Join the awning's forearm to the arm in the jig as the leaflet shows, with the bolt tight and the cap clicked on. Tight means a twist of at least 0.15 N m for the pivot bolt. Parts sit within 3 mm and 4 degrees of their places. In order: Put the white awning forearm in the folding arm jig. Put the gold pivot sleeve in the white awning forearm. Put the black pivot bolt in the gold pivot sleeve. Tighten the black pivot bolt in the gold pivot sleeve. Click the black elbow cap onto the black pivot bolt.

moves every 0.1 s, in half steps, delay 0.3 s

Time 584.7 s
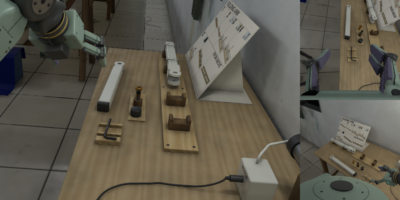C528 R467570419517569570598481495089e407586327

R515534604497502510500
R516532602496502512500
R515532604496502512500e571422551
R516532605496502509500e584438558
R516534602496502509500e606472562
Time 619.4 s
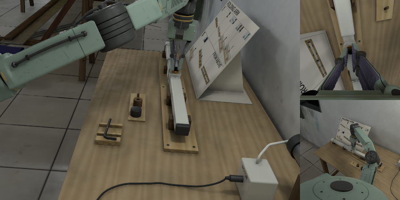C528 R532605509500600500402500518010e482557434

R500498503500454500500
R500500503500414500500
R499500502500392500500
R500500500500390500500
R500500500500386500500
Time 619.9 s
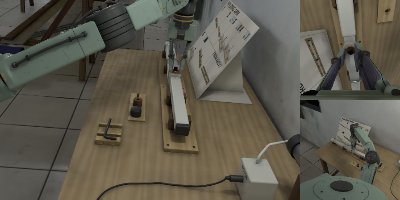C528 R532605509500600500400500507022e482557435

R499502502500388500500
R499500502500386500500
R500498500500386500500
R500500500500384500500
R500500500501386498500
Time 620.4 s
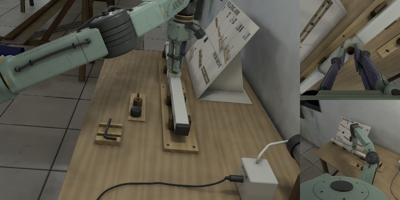C528 R532605509499600500431500427022e483560435

R498500499501386498500
R498500499500388500500
R497502500500386500500
R499500502500386500500
R500500500500386500500
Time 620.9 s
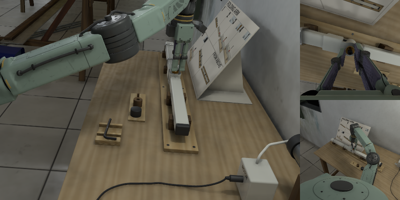C528 R532605509500600500534500406022e485563434

R500500500500386500500
R498502499500386500500
R500500497500386500500
R501498498500388500500
R501500498500386500500
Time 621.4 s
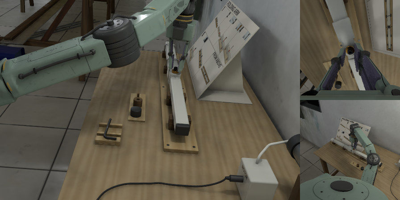C528 R531605509500600500598500479022e486565434

R500500500500388500500
R500500500500388500500
R500500500500384500500
R502500501500388500500
R503500500500386500500
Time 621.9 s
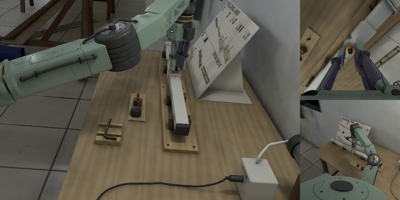C528 R531605509500600500570500571022e486567434

R502500501500392500500
R500500500501432498500
R500500500501474498500
hold
R500500500500500500478
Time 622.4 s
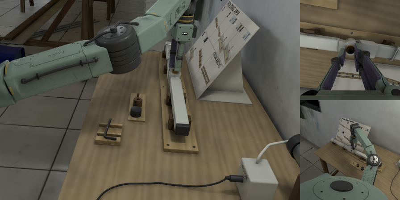C528 R532605509500600500478500597022e487569435

hold
hold
hold
hold
hold
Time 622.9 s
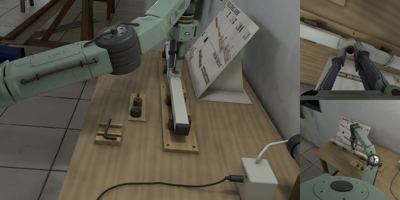C528 R532605509500600501466499594019e487569434

hold
hold
hold
hold
R500500500498544499500
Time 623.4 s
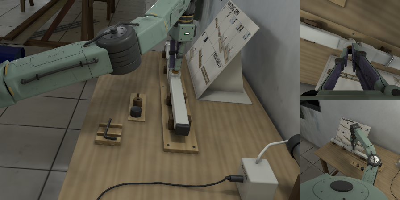C528 R531605509500600501467499594009e487569434

R500500500498590499500
R500500500500614500500
R500500500500612500500
R500500500500614500500
R500500500500614500500
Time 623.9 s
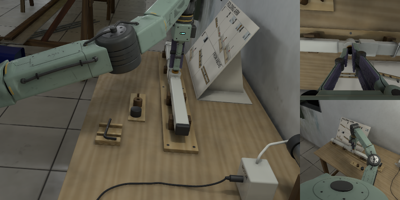C528 R531605509500600500506500600009e487569434

R502500501500612500500
R502500501500614500500
R502500501500612500500
R502500501500614500500
R502502501500612500500
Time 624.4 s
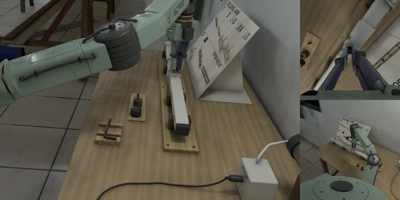C528 R531605509500600500583500556008e486567434

R502502501500612500500
R502502501500614500500
R503502500500614500500
R503502500500612500500
R503502500500612500500
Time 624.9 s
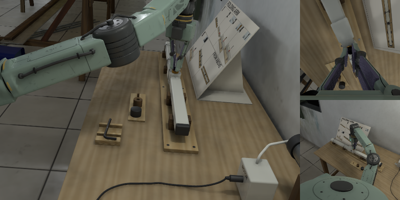C528 R531605509500600500588500452008e485565434

R503502500500616500500
R503502500500612500500
R503502500500612500500
R503502500500614500500
R503502500500614500500
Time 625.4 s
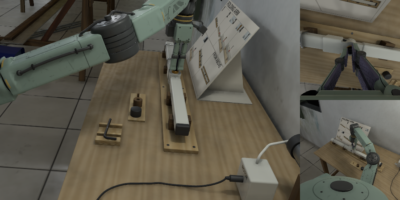C528 R531605509500600500506500400008e484563434

R503502500500614500500
R501502498500612500500
R501502498500612500500
R501502498499612502500
R501502498499606502500
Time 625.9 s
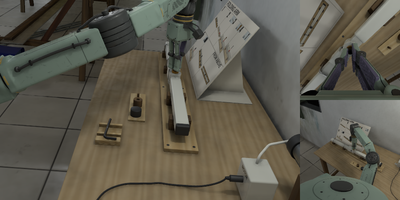C528 R532605509500600500419500441008e483560434

R501502498500570500500
hold
hold
hold
R500502500500500500515
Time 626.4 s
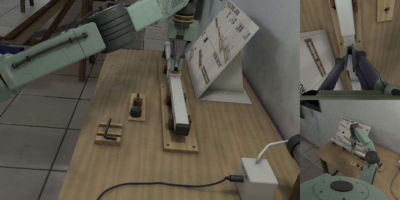C528 R532605509500600500402500517008e482557434

R500502500500500500513
hold
R500500500
hold
hold
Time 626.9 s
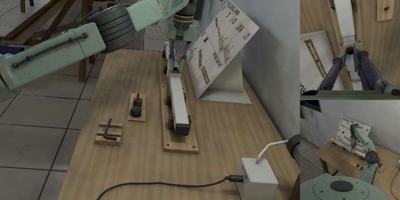C528 R532605509500600500402500518020e482557434

R502500501500476500500
R502500501500434500500
R499500502500402500500
R499498502500388500500
R500500500500386500500
R500500500500386500500
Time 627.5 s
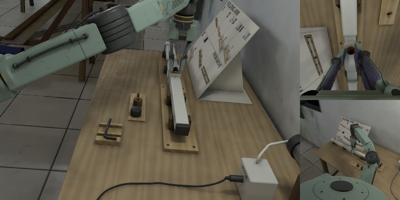C528 R532605509500600500400500498022e482558435

R500500500500388500500
R499500502500386500500
R499502502501384498500
R500500500501388498500
R500498497500388500500
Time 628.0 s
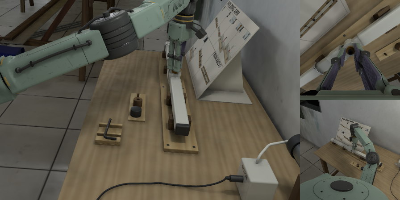C528 R532605509499600500447500415022e484561435

R497500500500388500500
R499502502500386500500
R500500500500388500500
R500500500500386500500
R498500499500388500500
